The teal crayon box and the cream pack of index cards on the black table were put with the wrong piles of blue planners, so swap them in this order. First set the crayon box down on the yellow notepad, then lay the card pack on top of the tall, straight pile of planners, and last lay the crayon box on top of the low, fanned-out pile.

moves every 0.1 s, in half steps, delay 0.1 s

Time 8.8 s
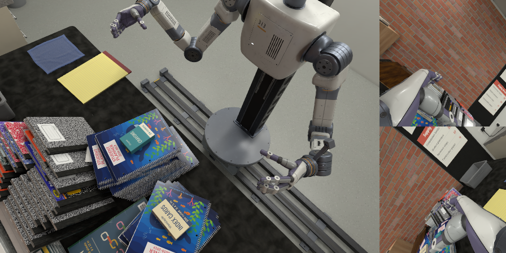C557 R457668468520501402402505480096t515488623i521606624m504606625r487607622l472604602e527727510 L570673328404497527525529592096t515512623i521394624m504394625r487393622l472396602e661729394

hold
B500505500
B500517500
B500532500
B500546500
B500554501
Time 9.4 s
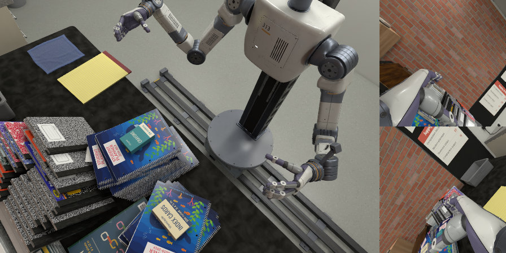C557 R464668460520501402402505480096t515488623i521606624m504606625r487607622l472604602e535727501 L577673320404497527526529592096t515512623i521394624m504394625r487393622l472396602e669729385

B500556501
B500552500
B500543500
B500528500
B500511500
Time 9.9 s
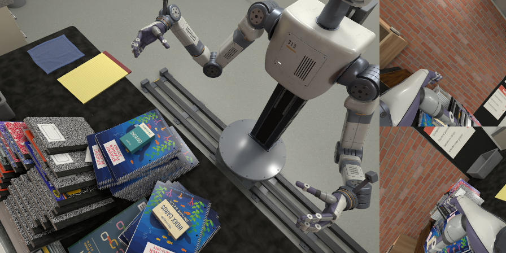C557 R481667441520501402402505480096t515488623i521606624m504606625r487607622l472604602e550727484 L594674301404497527525528592096t515512623i521394624m504394625r487393622l472396602e684729369

hold
hold
hold
hold
hold
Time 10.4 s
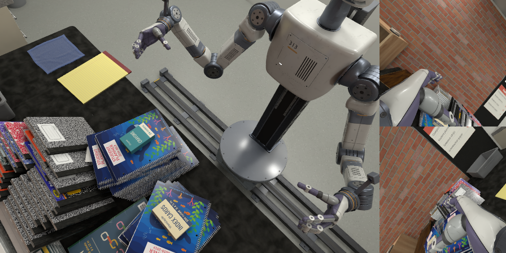C557 R481668441520501402402505480096t515488623i521606624m504606625r487607622l472604602e551727483 L594673301404497527525529592096t515512623i521394624m504394625r487393622l472396602e686729367

hold
hold
hold
hold
R499508478506506499500t500503501i500497501m500496500r500496500l500497501
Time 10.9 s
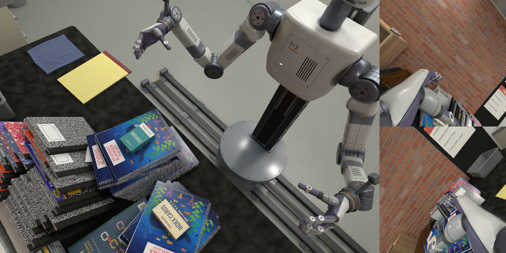C557 R481668440520501402402505480096t515488623i521606624m504606625r487607622l472604602e552727482 L595673301404497527525529592096t515512623i521394624m504394625r487393622l472396602e686729367

R496520456514512498500t500507502m500498500
R497524444522518495500t500503501i500497501m500497500l500498501
R499524442526522495500t500508502i500496501m500497500
R499524442528524495500t500499500i500499500m500499500l501498501
R499524442528524495500l500499501
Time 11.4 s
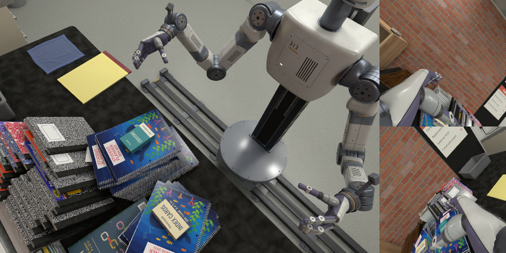C557 R480674427505519402401511497091t515495625i521600626m504602625r488603622l472601604e554728480 L595673301404497527525529592096t515512623i521394624m504394625r487393622l472396602e686729367

R497522444530526494500t500496499
R497522444530526494500i500501500
R497522442528524495500l500501500
R497522442528524495500
R497522442530526494500
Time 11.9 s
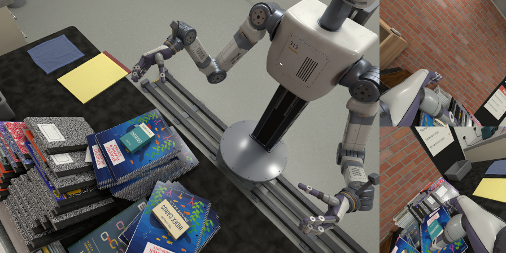C557 R478681412485544411404513523096t515491624i521602625m504603625r487603622l472600604e550727472 L595673301404497527525529592096t515512623i521394624m504394625r487393622l472396602e686729367

R497524444530524494500
R497524442530524494500
R497526442530524496500e466474468
R497528444528524497500e466472470
R496532448528526495500e476474457
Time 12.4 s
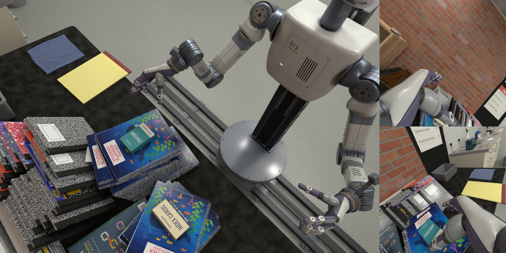C557 R477689398469566431412508547096t515491624i521602625m504603625r487603622l472600605e543721462 L595673301404497527525529592096t515512623i521394624m504394625r487393622l472396602e686729367

R496534448528524495500
R495536446530524494500
R494540450530524494500
R494544454528524495500
R495552456528524495500
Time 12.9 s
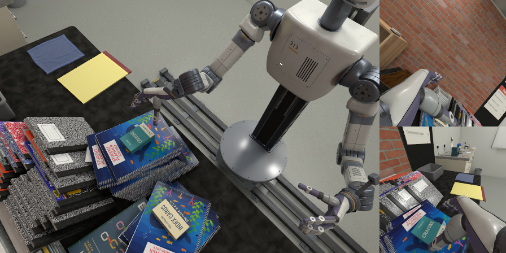C557 R475698387461581456424499565096t515491624i521602625m504603625r487603622l472600605e541716449 L595673301404497527525528592096t515512623i521394624m504394625r487393622l472396602e686729367

R493558459526522495500
R494558465518516498500
R495550474508508499500
R497530488502502500500
hold
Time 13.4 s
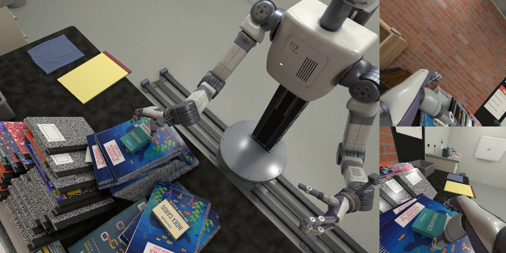C557 R474713378459588475434490574096t515491624i521602625m504603625r487603622l472600605e543711438 L595673301404497527525528592096t515512623i521394624m504394625r487393622l472396602e686729367

R500502500
hold
R498504500t500504500i500497500m500496500r500497500l500499500
R487520496t500505501i500499500m500499500
R477540493t500504500i500498500m500496500r500496500l500496502e495498505
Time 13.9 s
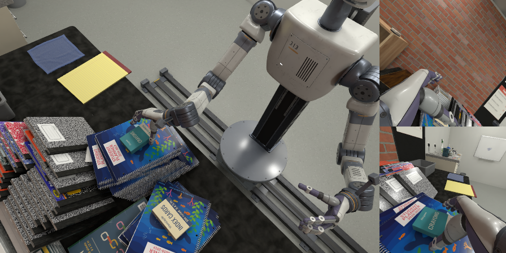C557 R473714378459587475434490574091t515495625i521600626m504600625r488600622l473597606e543711438 L595673301404497527525529592096t515512623i521394624m504394625r487393622l472396602e686729367

R472546489t500511500i500489500m500488500r500488500l500495502e494498503
R475538491r500488500l500495502
R487524494t500505500i500491500m500495500r500495500l499500500
Rt500504500i500501500r500498500l499497501
Rt500508501i500501500m500501500
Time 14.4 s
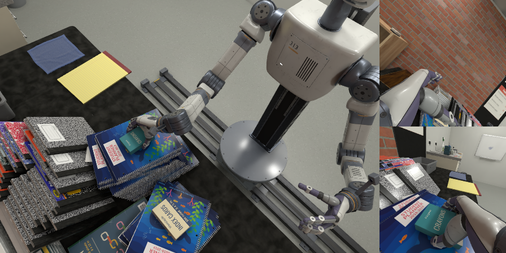C557 R468722376459587475434490574074t515502625i521590626m504591625r488590622l473594607e542711439 L595673301404497527525529592096t515512623i521394624m504394625r487393622l472396602e686729367

Rt500511500i500498500m500497500r500497500l500494502
R500504500500500500500t500512500i500496500
Rt499512500i500495500m500497500
Rt499514500i500494501m500496500r500497500
R500500500t499515499i500493500
R498484502t499517499i500492500r500498500
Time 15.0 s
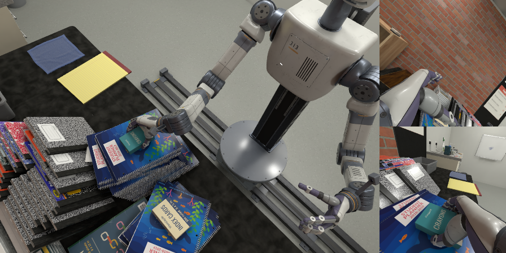C557 R468722376459588475433490574070t516505625i521590626m504589625r488587622l473592608e542711439 L595673301404497527525529592096t515512623i521394624m504394625r487393622l472396602e686729367

R499466504t499518499l500496501
R497446506t499519499i500492500m500496499r500498500
R497440506t498519499
R499460504t498517499i500493500
Rt498516499m500497500
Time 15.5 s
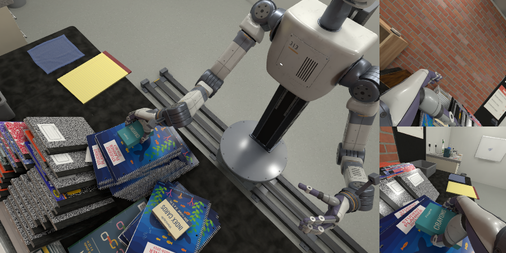C557 R467711378459587475433490574069t516505625i521590625m504588625r487587622l472590609e540708437 L595673301404497527525529592096t515512623i521394624m504394625r487393622l472396602e686729367

R500498500t498515499i500494500m500498500
Rt498514500i500495501
R499498504t498512500r500499500 L498500500t500497501i500503501m500504500r500504500l500503501
R485500524t497511500i500496501 L486506500500500498500t500494502m500502500
R470502548t497514500i500495500 L470512500497502494500t500497501i500503501m500503500l500502501
R455504574t498517499i500493500m500497500e477512555 L450518500495502491500t500492502i500504501m500503500
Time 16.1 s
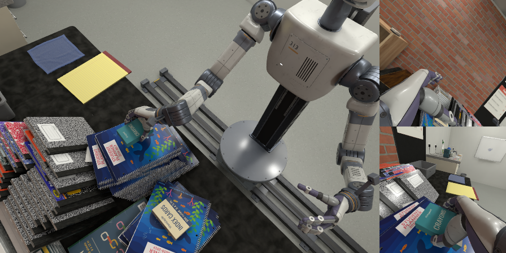C557 R465711381459588475434490574070t516504624i521590626m504589625r487587622l472590609e538709440 L593674301404498527526528592096t515508624i521397625m504396625r488397622l472399603e685729365

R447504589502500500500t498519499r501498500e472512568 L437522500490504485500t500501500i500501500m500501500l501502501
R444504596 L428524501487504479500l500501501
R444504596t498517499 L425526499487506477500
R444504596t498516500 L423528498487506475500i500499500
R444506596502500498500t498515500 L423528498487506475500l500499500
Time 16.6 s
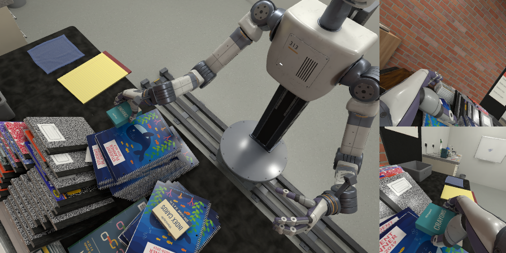C557 R451712404459588476433489574070t516505624i521589626m504589625r488587622l472590608e532712458 L575681301406516531535532588095t515508624i521398625m504398625r487397622l472399604e677726355

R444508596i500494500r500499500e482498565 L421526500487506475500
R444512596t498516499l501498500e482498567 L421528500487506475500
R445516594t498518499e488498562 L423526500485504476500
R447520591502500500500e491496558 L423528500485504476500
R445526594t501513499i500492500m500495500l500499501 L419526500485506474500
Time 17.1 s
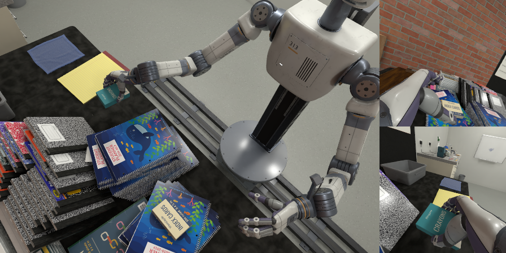C557 R436715429460588476433489574056t514516624i521585626m504587625r488587622l473588609e529711474 L554689301415541532547534581096t515509624i521398625m504398625r487397622l472400605e664721345

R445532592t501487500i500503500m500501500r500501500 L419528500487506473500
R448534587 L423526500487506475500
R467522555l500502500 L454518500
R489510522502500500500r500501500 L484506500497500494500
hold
